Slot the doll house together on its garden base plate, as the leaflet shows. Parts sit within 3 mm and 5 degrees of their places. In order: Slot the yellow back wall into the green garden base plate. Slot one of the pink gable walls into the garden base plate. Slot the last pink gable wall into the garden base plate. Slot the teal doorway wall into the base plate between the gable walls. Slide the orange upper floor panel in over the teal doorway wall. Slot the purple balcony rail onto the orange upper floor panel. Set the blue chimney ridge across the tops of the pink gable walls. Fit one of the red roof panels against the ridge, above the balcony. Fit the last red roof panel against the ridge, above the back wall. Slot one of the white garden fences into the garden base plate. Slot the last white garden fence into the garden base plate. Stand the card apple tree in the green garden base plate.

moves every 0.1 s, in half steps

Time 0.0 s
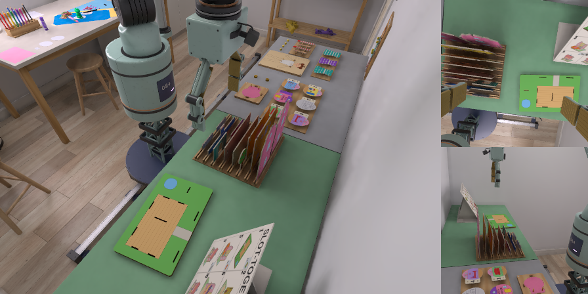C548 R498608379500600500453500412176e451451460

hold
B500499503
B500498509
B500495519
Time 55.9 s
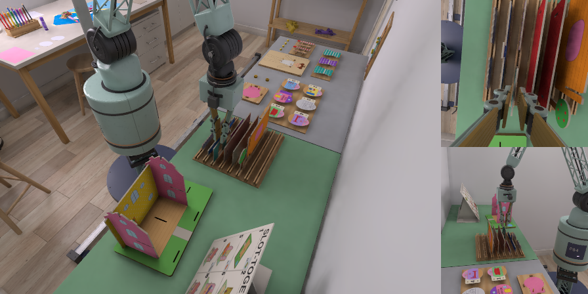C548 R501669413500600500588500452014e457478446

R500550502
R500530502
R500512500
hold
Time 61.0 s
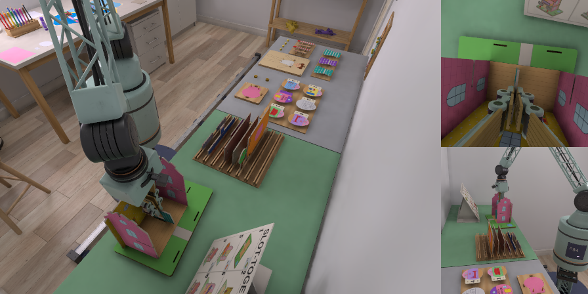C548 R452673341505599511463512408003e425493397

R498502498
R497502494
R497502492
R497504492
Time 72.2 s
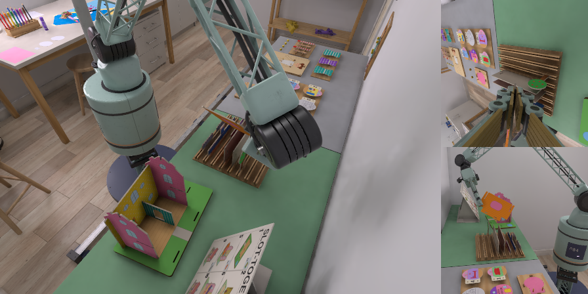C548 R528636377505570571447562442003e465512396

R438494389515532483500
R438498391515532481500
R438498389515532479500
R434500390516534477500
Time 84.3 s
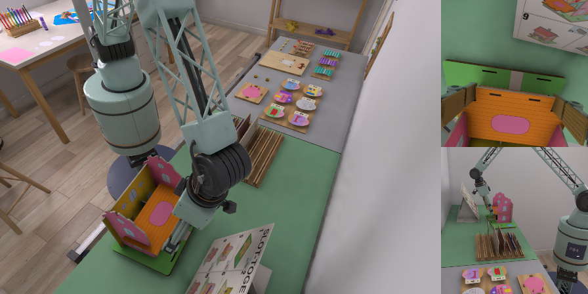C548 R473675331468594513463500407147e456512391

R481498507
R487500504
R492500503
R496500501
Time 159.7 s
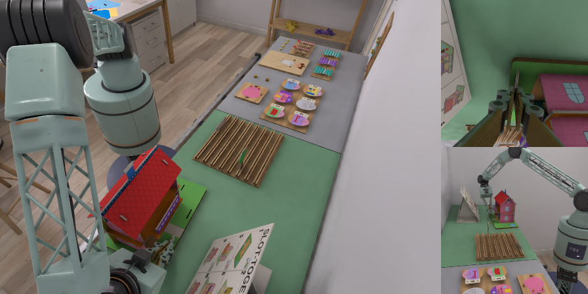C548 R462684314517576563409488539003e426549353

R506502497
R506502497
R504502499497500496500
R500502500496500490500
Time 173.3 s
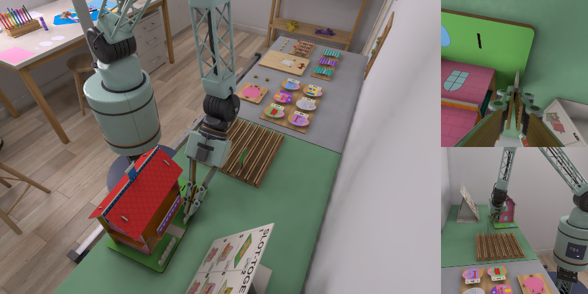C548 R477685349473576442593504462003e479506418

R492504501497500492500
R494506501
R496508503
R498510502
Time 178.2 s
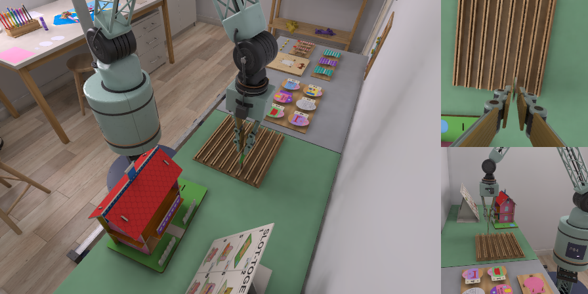C548 R521662394500600500588500452013e463484439

R500550500
R500538500
R500520500
hold
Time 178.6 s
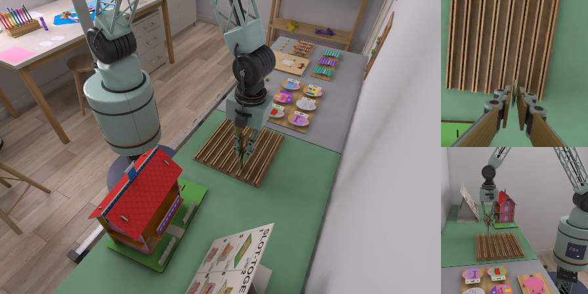C548 R521669394500600500588500452013e468488436

hold
R500498500500500500487
hold
hold
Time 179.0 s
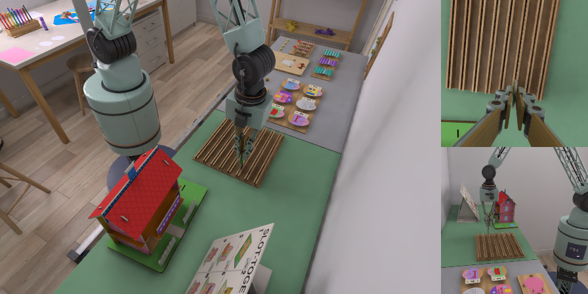C548 R521669394500600500588500452004e468488436

hold
hold
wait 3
R500480500
R500458500
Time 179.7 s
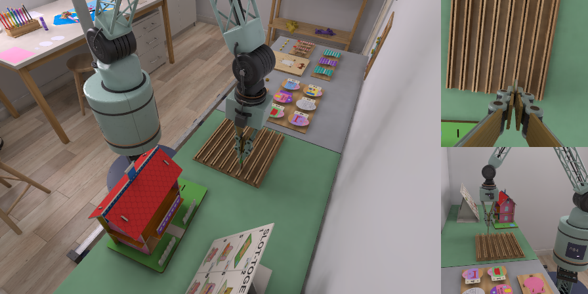C548 R521668394500600500588500452003e467487437

R498438500500502500500
R496436499500506500500
R489442494502516502500
R480454489502528502500
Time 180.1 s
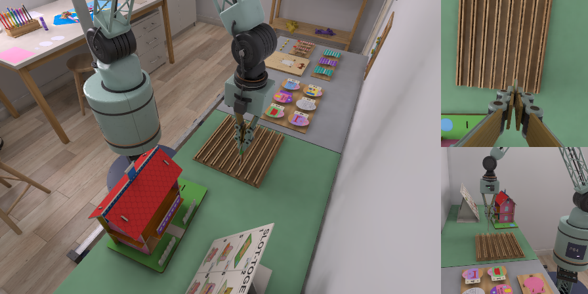C548 R520655394500600500585499448003e460481442

R475466484501542504500
R471470485501554504500
R469472483499564504500
R462472482499572506500
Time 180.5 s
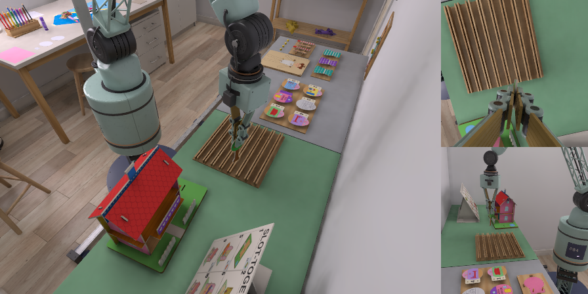C548 R514648390499600501561501420003e454478443

R458476483499578506500
R456480483499578506500
R456484483499578506500
R457486485497578507500
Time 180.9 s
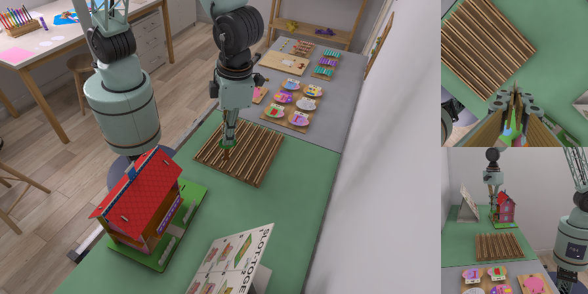C548 R505644387497600502508502400003e448475443

R455492486497578507500
R453496486497578507500
R453500484495580507500
R453506484495580507500
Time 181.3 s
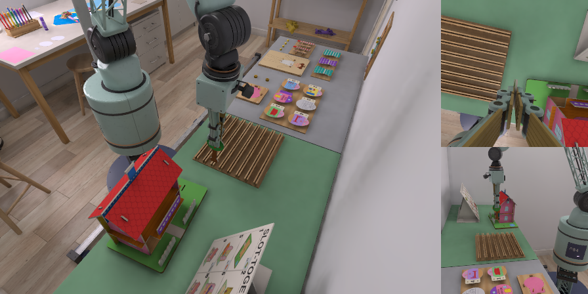C548 R496643383494600502453499412003e443474442

R453512486495578507500
R453518484495578507500
R454522482495578507500
R454526480494578509500
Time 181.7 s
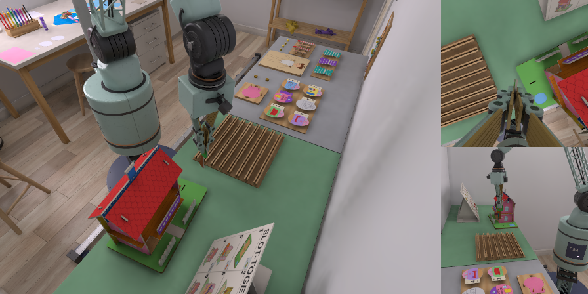C548 R486646380492600504413495451003e441475438

R456532479494578509500
R458536481494576509500
R460536481493572507500
R464536482493564505500
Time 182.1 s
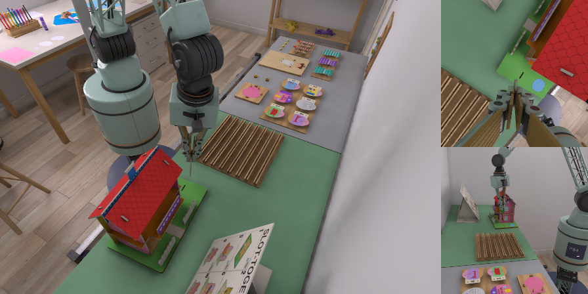C548 R477653376489599505401489505003e441478431

R468536481493552505500
R475538484495542505500
R482534489497528505500
R491532494496514503500
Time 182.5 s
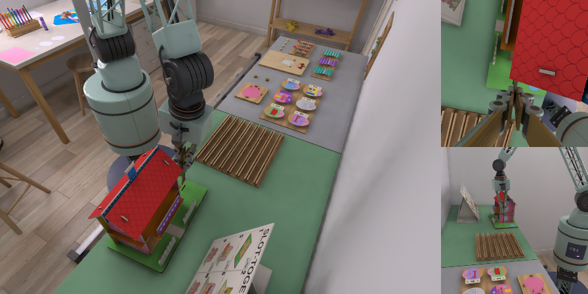C548 R472661373488599506408486536003e442481424

R496522499
R498512500498502500500
hold
R500502500
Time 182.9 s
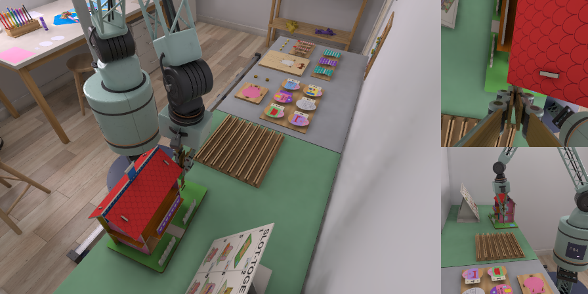C548 R471664372487599505409486538003e443483423

hold
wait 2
R500508500
R502518500500500502500
R502520500
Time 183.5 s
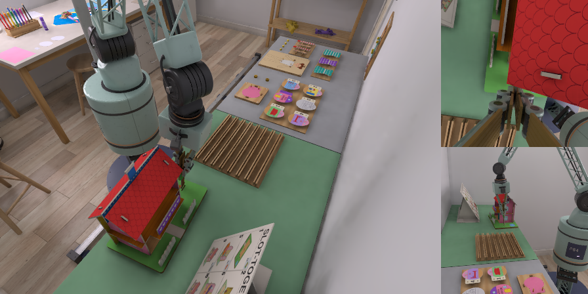C548 R471666372487599506409486538003e444484421

R502512500
R500506500
R500506500
R502504498
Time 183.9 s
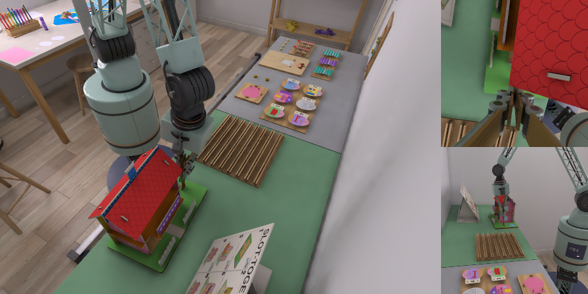C548 R471668372487599506409485538003e445485420

R506502497
R508502497
R506502497
R500502500497500494500
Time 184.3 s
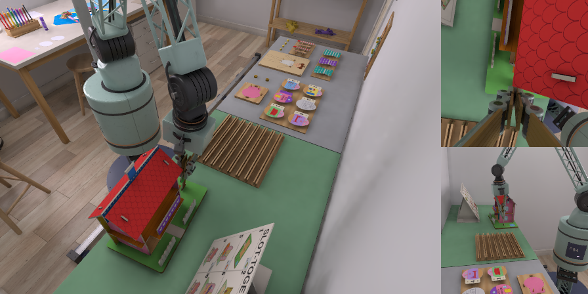C548 R472668372486599506409485538003e446486420

R494502503496500489500
R489502506493500485500
R487500506495500485500
R485502507496500487500
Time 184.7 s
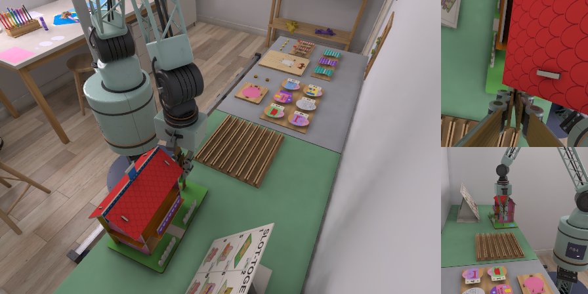C548 R470668373495600502408495539003e441482422

R484502503498500490500
R490504502499500496500
R496506501
R498508502
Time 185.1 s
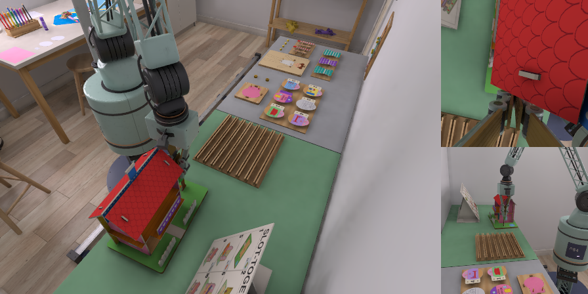C548 R468669373500600500408500539003e438481422

R500508502
hold
hold
hold
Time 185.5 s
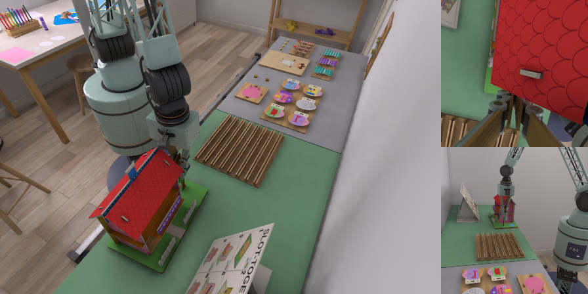C548 R468670374499600500408499538003e439482422

R500500500
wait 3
R500500500500500500510
R500500500500500500508
hold
hold
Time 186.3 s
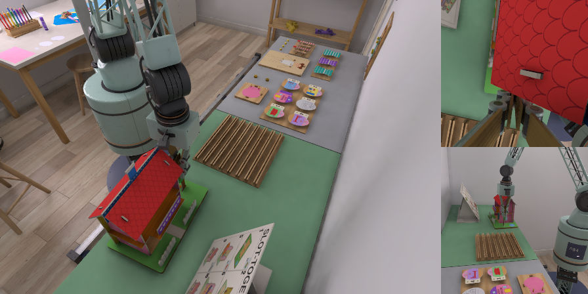C548 R468670374500600500408500539003e439482422

hold
hold
R500498500
R500482500
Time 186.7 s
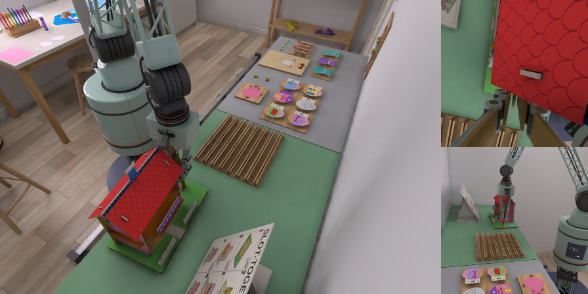C548 R468670374499600500408499539014e438482422

R498462502
R501436508
R505418515
R512398534
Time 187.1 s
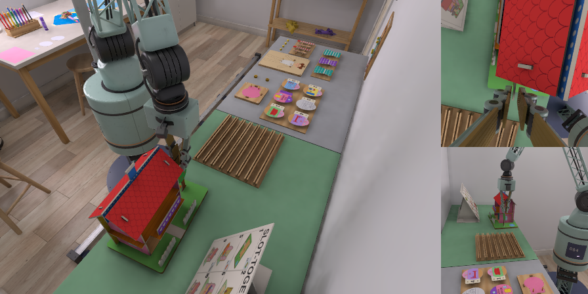C548 R469658375500600500408500539014e433475431

R517388552500500500540
R524390559502500500540
R528398554502500502540
R525422540504500501540
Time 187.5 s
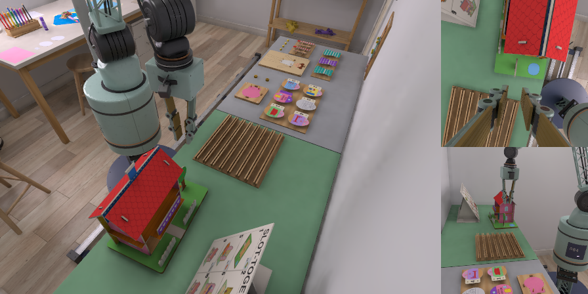C548 R473635386500600499408500539036e424465452

R515444530504500501540
R506472513504500499540
R503490506504500499540
R500500500502500500532
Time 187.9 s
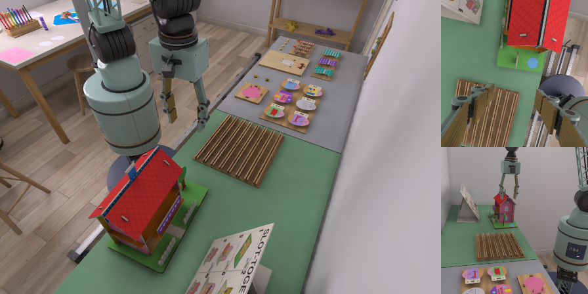C548 R475627390500600500408500539093e421463458

hold
hold
R502500500
hold
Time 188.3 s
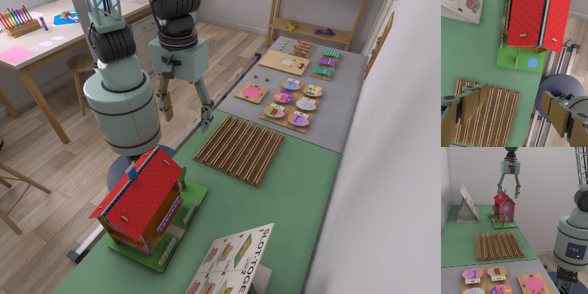C548 R475628390500600500408500539111e422463458

hold
hold
hold
hold
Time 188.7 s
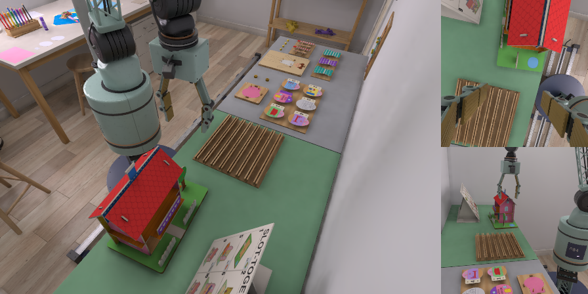C548 R475627390500600500408500539111e422463458

hold
hold
hold
hold
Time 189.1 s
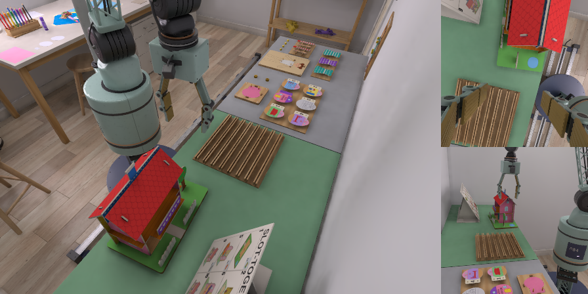C548 R475628390500600500408500539111e422463458

done
